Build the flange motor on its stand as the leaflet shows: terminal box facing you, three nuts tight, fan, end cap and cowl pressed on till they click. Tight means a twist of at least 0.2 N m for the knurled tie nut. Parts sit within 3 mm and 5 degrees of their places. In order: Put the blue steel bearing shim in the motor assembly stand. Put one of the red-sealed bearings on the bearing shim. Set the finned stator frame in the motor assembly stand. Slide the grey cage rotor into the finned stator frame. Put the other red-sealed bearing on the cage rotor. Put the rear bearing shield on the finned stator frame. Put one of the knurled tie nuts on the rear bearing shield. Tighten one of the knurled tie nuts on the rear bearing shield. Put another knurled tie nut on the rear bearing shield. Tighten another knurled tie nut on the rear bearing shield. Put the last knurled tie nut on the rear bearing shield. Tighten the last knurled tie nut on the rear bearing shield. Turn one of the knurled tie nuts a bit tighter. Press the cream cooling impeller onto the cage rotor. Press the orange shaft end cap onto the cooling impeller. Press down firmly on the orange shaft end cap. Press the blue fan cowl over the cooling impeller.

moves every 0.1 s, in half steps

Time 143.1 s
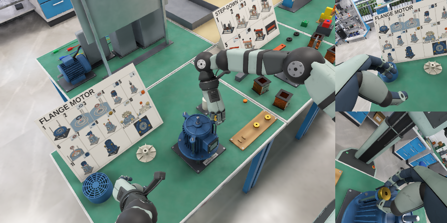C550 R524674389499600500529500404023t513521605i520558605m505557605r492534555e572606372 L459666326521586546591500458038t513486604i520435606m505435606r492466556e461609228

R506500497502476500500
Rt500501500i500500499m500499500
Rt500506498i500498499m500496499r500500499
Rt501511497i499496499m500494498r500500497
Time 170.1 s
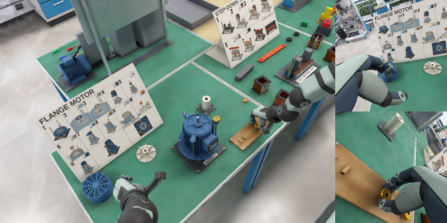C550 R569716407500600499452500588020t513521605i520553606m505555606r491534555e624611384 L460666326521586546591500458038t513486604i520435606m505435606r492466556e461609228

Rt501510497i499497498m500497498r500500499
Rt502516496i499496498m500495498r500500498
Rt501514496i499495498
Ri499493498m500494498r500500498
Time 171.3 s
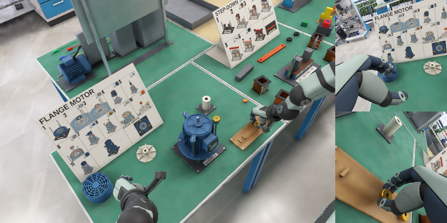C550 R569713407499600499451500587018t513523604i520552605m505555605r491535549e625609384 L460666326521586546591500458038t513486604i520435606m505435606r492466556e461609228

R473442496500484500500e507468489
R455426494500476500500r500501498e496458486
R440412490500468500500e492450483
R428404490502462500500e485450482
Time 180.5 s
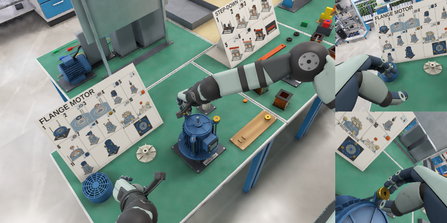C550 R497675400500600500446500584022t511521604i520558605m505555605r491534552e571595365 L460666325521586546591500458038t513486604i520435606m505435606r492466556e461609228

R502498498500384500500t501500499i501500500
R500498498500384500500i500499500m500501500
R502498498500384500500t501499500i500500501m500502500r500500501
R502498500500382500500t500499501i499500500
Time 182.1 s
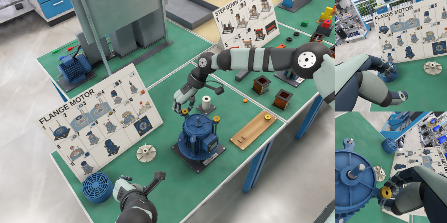C550 R497675399500600500405500469018t512525604i520556605m505555605r491534552e579604375 L460666325521586546591500458038t513486604i520435606m505435606r492466556e461609228

R504498501500610500500t501509498r500500498
R502498502500612500500t502510497i499493498m500494498r500500498
R502498500500614502500t502511497m499493498r500501498
R502498500502614502500t502510497m499494498r500501498
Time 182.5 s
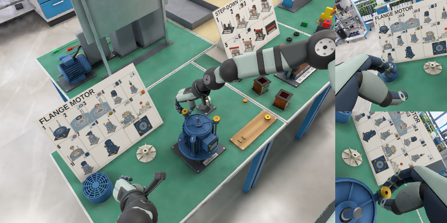C550 R497675399500600499412500548018t512525604i521556605m505555605r491534549e580595372 L460666325521586546591500458038t513486604i520435606m505435606r492466556e461609228

R502498502502612500500t502508498i498495499m500496499r500501498
R502496502500614500500
R502498502500612502500m500498499r500501499
R502496500500584502500t501504499i500498500m500499500
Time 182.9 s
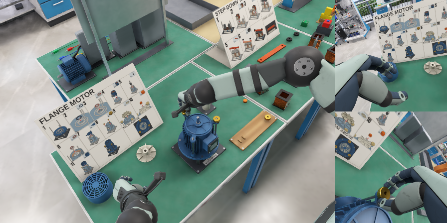C550 R497675399500600500475500597019t512523604i520555605m505553605r491536547e562598359 L459666325521586546591500458038t513486604i520435606m505435606r492466556e461609228

R502494498500546502500t500501500i501501500m499501500r500500501
R502496500500488500500i501501500m500501500r500499501e509500509
R504498499500434498500t501500500i501502500m500501500
R506498501500402500500i500502500m500501500
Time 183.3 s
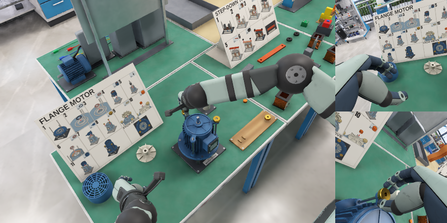C550 R497674399500600501473500596021t512522605i521556606m505555605r491535548e563598360 L459666325521586546591500458038t513486604i520435606m505435606r492466556e461609228

R506498501500390500500t500499500i500503500m500503500
R504500499500386500500
R502500498500384500500e568516551
R502500498500384500500t500499500m500501500r500499503
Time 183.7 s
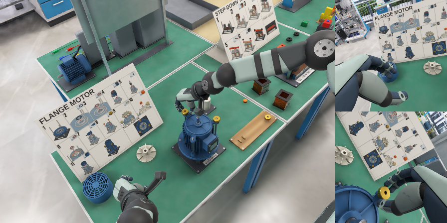C550 R497674399500600501412500547025t512521605i521559606m505558605r491535548e581595372 L460666326521586546591500458038t513486604i520435606m505435606r492466556e461609228

R502498500500384500500i499500500m500501500r500499505
R502498502500384500500
R504500499500384500500t501501500i499499500m501500500r500500505
R504500497500408500500t501505500i500495500m501496500
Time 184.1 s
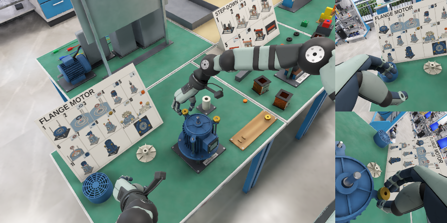C550 R497674399500600501406500466026t512521605i520559606m505559605r491534554e579604375 L460666326521586546591500458038t513486604i520435606m505435606r492466556e461609228

R504500497500444500500i500494500m500495500
R504498497500500500500t500502500i500497500m500497500
R506498499498556500500t500505498i499498499m500499499r500500499
R506498499498592500500t501511496i499496498m500497498r500500497
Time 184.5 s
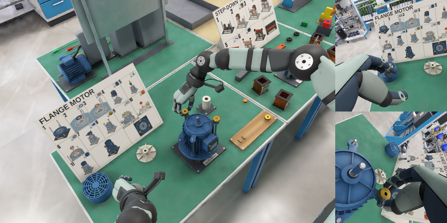C550 R497674399500600500408500460021t512523605i520556606m505556605r491534556e578605375 L459666326521586546591500458038t513486604i520435606m505435606r492466556e461609228

R506498499500608502500t502515496i499494498m500495498e536454501
R504496499500612502500t502513496
R502496500500612500500i499492498m499494498r500500498
R502496500500614500500m499493498r500500498
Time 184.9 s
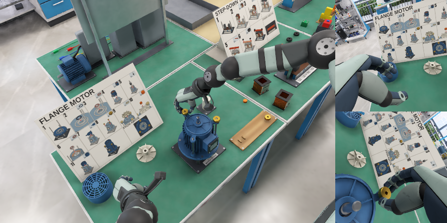C550 R497674399500600500407500538018t512525604i520557605m505556605r491534553e582596373 L460666326521586546591500458038t513486604i520435606m505435606r492466556e461609228

R502496500500614502500t503512497r500500498
R502496500500614502500t503510497i499493498m500495498r500500498
R502496502500614500500t502509498i499494499m500497499r500500498
R502496500502600500500t501506498i499497499m500499499r500500499
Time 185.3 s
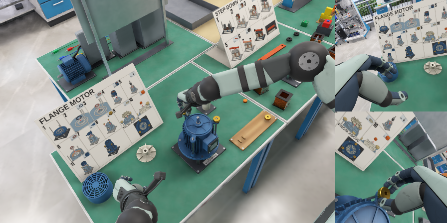C550 R497674399500600500465500594019t513524604i520555605m505554605r491534550e565597362 L459666325521586546591500458038t513486604i520435606m505435606r492466556e461609228

R502496500502566502500t500502499i499500500m500501500r500500501
R504498501500518502500t500501500i500501500
R507498503500460500500t501500500i500502500m500501500
R506500501500416498500e577466560
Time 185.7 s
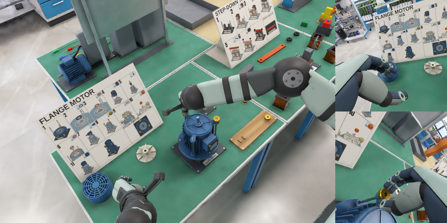C550 R497674399500600501481499598022t512522604i520556605m505556605r491534551e561599358 L459666325521586546591500458038t513486604i520435606m505435606r492466556e461609228

R506500501500394498500t500500499i500502500m500502500
R504500499500388500500t499499499i500502500m500502500
R504500499500386500500t499499500
R502500498500384500500r500500501
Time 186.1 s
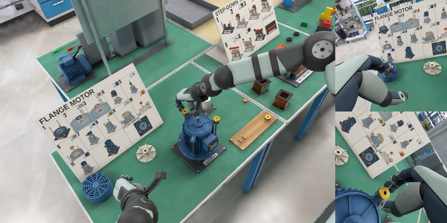C550 R497674399500600501417500556024t512521604i520559605m505558605r491534551e579594371 L460666326521586546591500458038t513486604i520435606m505435606r492466556e461609228

R502498498500384500500t500499500m500501500r500500503
R502500500500384500500t500499500r500500503
R504500499500382500500r500500503
R504500497500390500500t501501500i500498500m500499500r500500502
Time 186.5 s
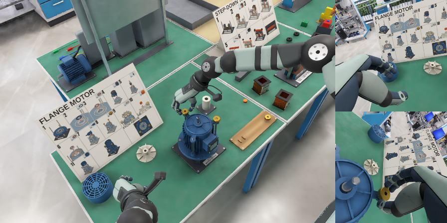C550 R497674399500600501403500476026t512520604i520559605m505559605r491534554e580602375 L460666326521586546591500458038t513486604i520435606m505435606r492466556e461609228

R504498497500426500500t501504500i500495500m500496500
R504498497500462500500
R506498497500486500500i500496500m500496500
Rt500501500i500498500m501500500
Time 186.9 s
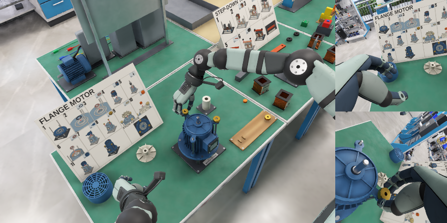C550 R497674399500600501418500443021t513523604i520556606m505556605r491534555e574610374 L459666326521586546591500458038t513486604i520435606m505435606r492466556e461609228

Rt500506499i499496499m500498499r500500499
Rt501512497i499494498m500495498r500500497
Rt501512497i499493498m500494498
Rt501513497i499492498m500492498
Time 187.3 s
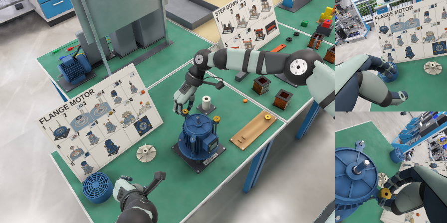C550 R497674399500600501418500443019t513524604i520555605m505556605r491534553e574610374 L459666325521586546591500458038t513486604i520435606m505435606r492466556e461609228

Rr500500498
Rr500500498
Rt501512496m500493497r500500498
R504500499500528500500
R504500499498568502500r500501498
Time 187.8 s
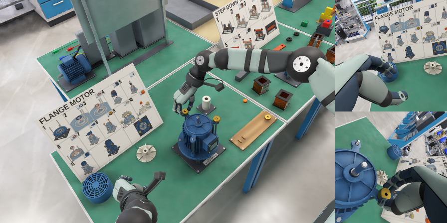C550 R497674399500600500411500455018t513524604i520554605m505555605r491534550e575608374 L459666326521586546591500458038t513486604i520435606m505435606r492466556e461609228

R504498501498594502500e550452509
R504498501500606500500
R504498501500612500500r500501498
R504498501500614502500
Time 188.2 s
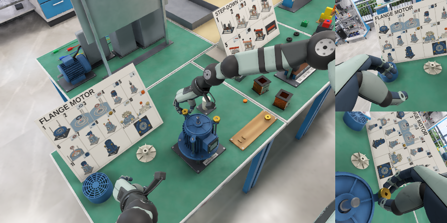C550 R497674399500600500405500530018t512525604i520555606m505555605r491536548e583597374 L459666325521586546591500458038t513486604i520435606m505435606r492466556e461609228

R504498501500614502500
R504498501500614500500
R504498501500614500500
R504498501502614500500
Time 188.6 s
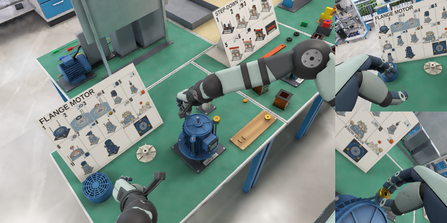C550 R497674399500600500449500586018t513524604i520555606m505555605r491536547e570595365 L459666325521586546591500458038t513486604i520435606m505435606r492466556e461609228

R504498501502598500500t501507498i499496499m500497499
R506498499500564502500t500501500i500501500m500501500
R506498501500512502500t501500500
R506498501500452500500t501500500i500501500m500501500
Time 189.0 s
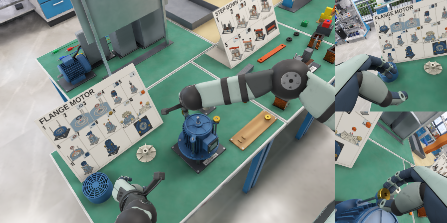C550 R497674399499600500487500599021t512522604i520556606m505556605r491536547e558601356 L459666325521586546591500458038t513486604i520435606m505435606r492466556e461609228

R506498501502410498500t501500500i500501500m500501500e582466563
R506500501500392500500i500502500m500502500
R504500499500388500500t499499500i500503500m500502500
R502498498500386500500
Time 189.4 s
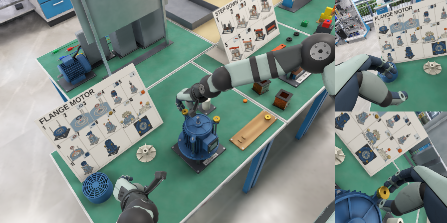C550 R498674399500600500429500570023t513522604i520558606m505558605r491536547e576595369 L460666326521586546591500458038t513486604i520435606m505435606r492466556e461609228

R499498496500384500500
R502498498500382500500t500499500i500501500r500499503
R504498499500382502500t500499500m500501500r500499504
R504498499500384502500r500499504
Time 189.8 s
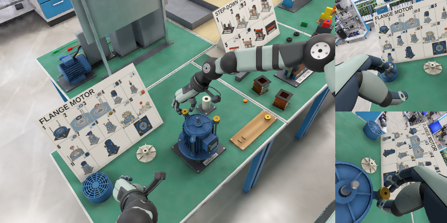C550 R497674399500600500401500484026t512521604i520560606m505559605r491535550e582600375 L460666325521586546591500458038t513486604i520435606m505435606r492466556e461609228

R504500497500396502500t500502500i499496499m500498500r500499506
R501500496500428500500t500505500i499493499m500496500
R504498497500476500500i500494500m500496500
R504498497500536500500t501500500i499500500m500501500
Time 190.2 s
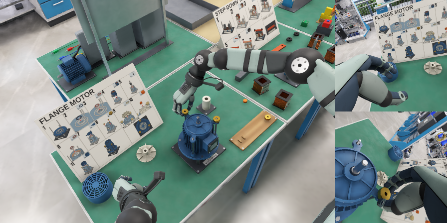C550 R497674399500600501414500449021t512523605i520556606m505556605r491534555e575609374 L459666326521586546591500458038t513486604i520435606m505435606r492466556e461609228

R506498499498580502500t501506498i500499499m500499499
R506496499498602502500t501511496i499496498m500496498r500500497e543454506
R504496499500610500500t501513496i499494498m500494498
R502498500500612500500t501511497i499493498
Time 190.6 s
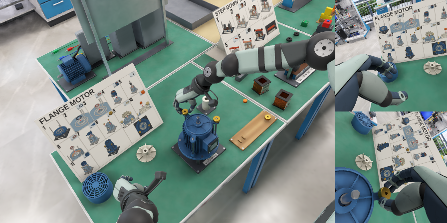C550 R497674399500600500401500511019t512525603i520557605m506557605r491534553e583599375 L460666326521586546591500458038t513486604i520435606m505435606r492466556e461609228

R502498500500612502500m499493498r500500498
R502496500500614502500t502508498i499494499m499495498r500500498
R502496502500614500500t502506499i499496499m500496499r500500498
R502498502500614500500r500500498
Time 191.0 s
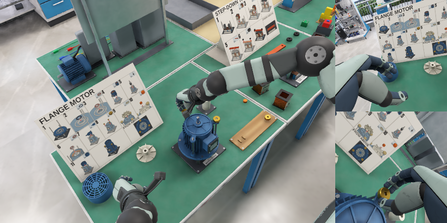C550 R497674399500600500449500586019t512524604i520556605m505555604r491534550e573595367 L459666325521586546591500458038t513486604i520435606m505435606r492466556e461609228

R502498502502610500500m500497499
R504498499502582500500t500504499i500499500m499500500r500501500
R504498497500542502500t500501499i500501500m499501500r500500501
R506500501500480500500i500502500m500502500
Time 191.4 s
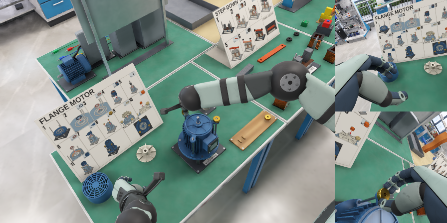C550 R497674399499600501492499600020t511523604i520556605m504556604r491534550e557602356 L459666325521586546591500458038t513486604i520435606m505435606r492466556e461609228

R507502503500428498500t501499500m500502500e566470555
R506500501500400500500i500502500m500502500
R504500499500390500500m500501500
R504500499500386500500
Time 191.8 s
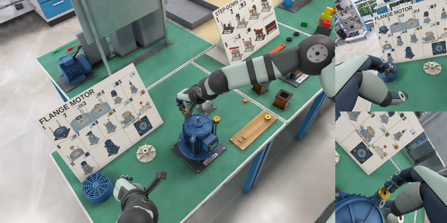C550 R497674399500600501429500570023t512522604i520558605m505558604r491534551e574595368 L460666326521586546591500458038t513486604i520435606m505435606r492466556e461609228

R502500498500384500500
R502498498500384500500
R502498500500384500500t500499500
R504498501500384500500
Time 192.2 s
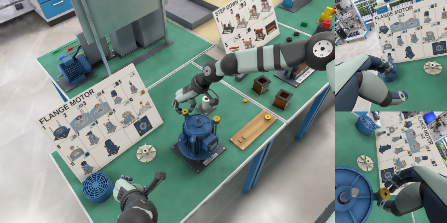C550 R497674399500600501400500494023t512522604i520558605m505558604r491534551e582598374 L460666325521586546591500458038t513486604i520435606m505435606r492466556e461609228

R504500499500384500500i500501501m501501501r500500505
R504500497500410500500t500503501i500498501m501498501
R504500497500448500500i500496501m500496501
R504498497500478500500t500504500i500494500m500495500
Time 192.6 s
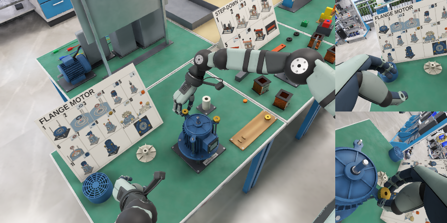C550 R497674399500600501418500443021t512523605i520557606m505556606r491534555e575609374 L459666326521586546591500458038t513486604i520435606m505435606r492466556e461609228

R506498497t501504499i500498499m500498499
Rt501509497i499496498m500497498r500500498
Rt502514496i499495498m500495497
Rm500494497r500500497
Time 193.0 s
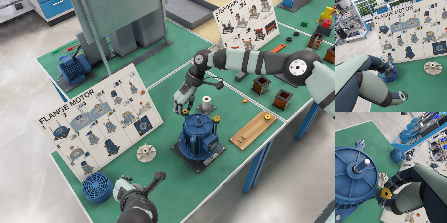C550 R497674399500600501418500442018t512525604i520556605m505556605r491534554e574610374 L460666326521586546591500458038t513486604i520435606m505435606r492466556e461609228

R504498497498530502500t501513496i499493498m500492497
R504496499498568502500r500500498
R504496499500596502500r500500498e550450509
R504496499500608500500t502513496r500500498
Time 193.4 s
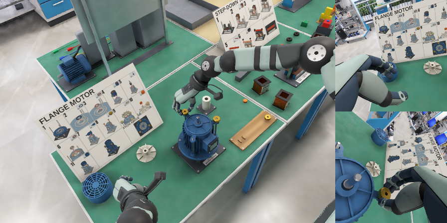C550 R497674399500600500402500480018t512525604i520555605m506556605r491534551e581602375 L460666326521586546591500458038t513486604i520435606m505435606r492466556e461609228

R504496499500612500500
R502496500500612502500r500501498
R502496500500612502500
R502496500500614502500
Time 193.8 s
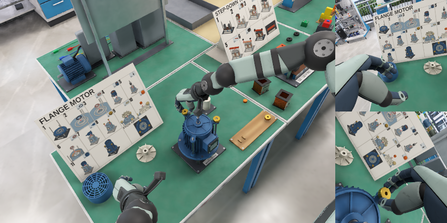C550 R497674399500600500425500566018t512525604i520556605m506556605r491535549e580595371 L460666325521586546591500458038t513486604i520435606m505435606r492466556e461609228

R502496502500614500500t503513496r500501498
R502496502500614500500
R504496501502598500500t501508498i499496499m500496499r500500499
R504496499502564502500t500502500i500501500m500501500r500499501
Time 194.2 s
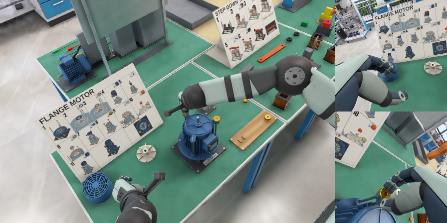C550 R497675399500600500483500599018t512524604i520555605m506555605r491536547e560600358 L459666325521586546591500458038t513486604i520435606m505435606r492466556e461609228

R504496501500512502500t500501500m500501500
R506498501500452500500t501500500i500502500m500501500
R506498501500412498500m500501500e582466563
R506500501500394500500t501500499i500502500m500502500
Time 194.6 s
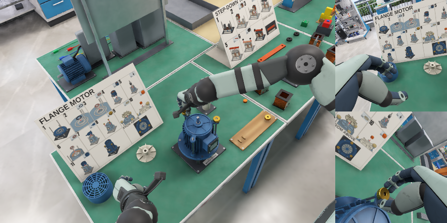C550 R497674399500600501453500588022t512522605i520557605m506557605r491535549e567597363 L460666325521586546591500458038t513486604i520435606m505435606r492466556e461609228

R504500499500388500500t500499499i500502500m500502500
R502500498500386500500i500501500
R502500498500384500500t500499500r500500501
R504500499500382500500t500498500r500499503
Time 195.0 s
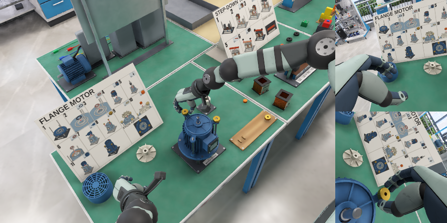C550 R497674399500600501403500526025t512521604i520558605m506559605r491535549e582596373 L460666326521586546591500458038t513486604i520435606m505435606r492466556e461609228

R504500499500382500500t501498501r500499505
R504500499500384500500r500499505
R504500497500396500500t501501500i500499500m500497500r500500504
R504500497500430500500t500505500i500496500m500495500
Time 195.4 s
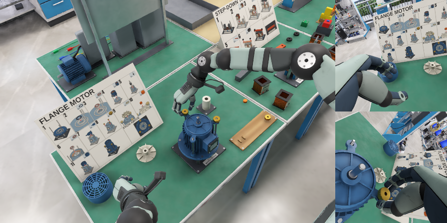C550 R497674399500600501413500451025t513520604i520558605m506557605r491534555e577606375 L459666326521586546591500458038t513486604i520435606m505435606r492466556e461609228

R504500497500476500500
R506498497500534500500t500504500i500496500m499500500
R506498499498580502500i499500500m499498499e548454509
R506498499498602502500t502509498i499498499m500495498r500500498
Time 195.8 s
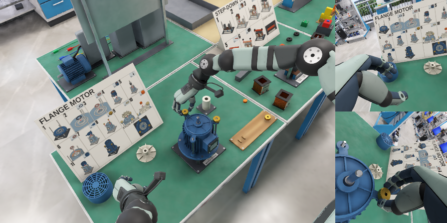C550 R497674399499600500402499480021t512523605i520556605m505556605r491534555e580603375 L460666325521586546591500458038t513486604i520435606m505435606r492466556e461609228

R504498499500610500500t502513496i499495498m500492497
R502498500500614500500i499494498r500500497e498472486
R502498500500614500500t502512497i499492499m499490497
R502498500500612502500i499493499r500500498
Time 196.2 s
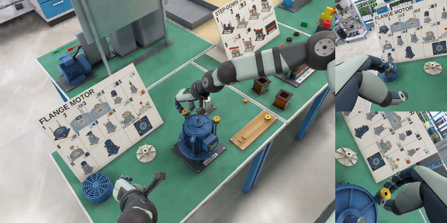C550 R497674399500600500419500558018t512524604i520555605m505555605r491534552e581596373 L459666325521586546591500458038t513486604i520435606m505435606r492466556e461609228

R502498500500612502500m500491497r500500498
R504498499500614500500t503513496m500492497r500500498
R504498501500610500500t502511497i499495499m500494498
R504498499502582500500t501504499i500498499m500498499r500500501
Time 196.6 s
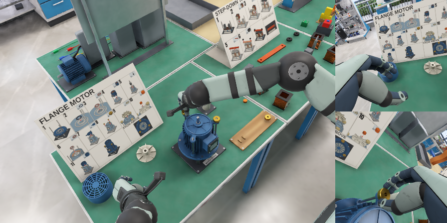C550 R497674399500600500484500599018t511523604i520554605m505555606r491534550e562599360 L459666325521586546591500458038t513486604i520435606m505435606r492466556e461609228

R506498499502542500500t501500500i500501500m499500500
R506498501500482500500t501500500m499500500
R506498501500428500500t501499500i500502500m499500500
R508498501500400500500m500501500
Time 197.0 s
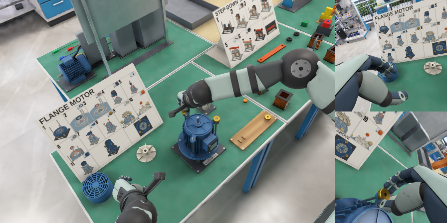C550 R497674399500600500471500596021t512522605i520556605m504555606r491534552e564598361 L459666325521586546591500458038t513486604i520435606m505435606r492466556e461608228

R506500499500390500500t500498500i500503500m500503500e596482567
R502500498500386500500i500503500m500503500
R500500498500384500500
R502498498500384500500m500502500
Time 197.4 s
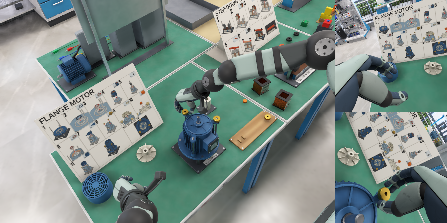C550 R497674399501600500407500536026t511520605i520559605m504559606r491534552e581596373 L460666326521586546591500458038t513486604i520435606m505435606r492466556e461609228

R504498499500384500500t501499500m501501500r500500502
R504498499500384502500r500500503
R502498500500384502500t501502500i500499500m501498499r500500504
R504500499500410500500t501505500i500496500m500495499
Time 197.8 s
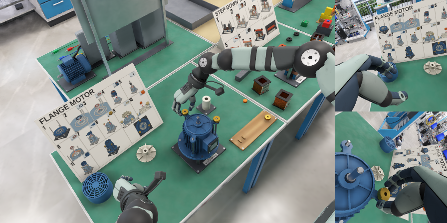C550 R497674399500600501410500456026t512520605i520559605m505558605r491534555e579605375 L460666326521586546591500458038t513486604i520435606m505435606r492466556e461609228

R504500497500448500500t500505500i500495500m500494500
R503498495500478500500t500504500i500495500
Rt500503499i499499499m500500499r500500499
Rt501509497i499498499m500498498r500500498
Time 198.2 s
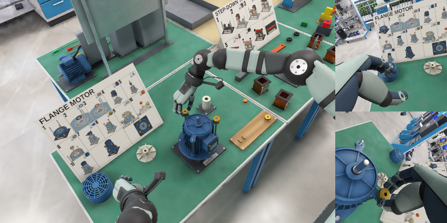C550 R497674399500600501418500442020t512523605i520556605m505556605r491534555e574610374 L460666325521586546591500458038t513486604i520435606m505435606r492466556e461609228

Rt501514495i499495498m500495497r500500497
hold
R504498497500528500500i499494499m500493498r500500498
R504498499500568500500t501512497r500500498
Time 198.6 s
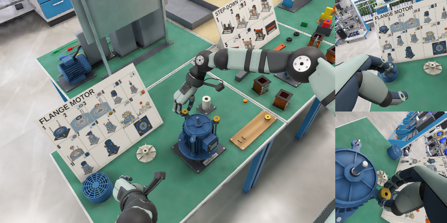C550 R497674399500600500411500454018t511524604i520555605m506556605r491534552e576608375 L459666326521586546591500458038t513486604i520435606m505435606r492466556e461609228

R504496499500596502500t502513497r500500498e554452511
R504498499500608502500r500500498
R502498502500612502500
R502498502500614500500t505512497m499492497r500501498
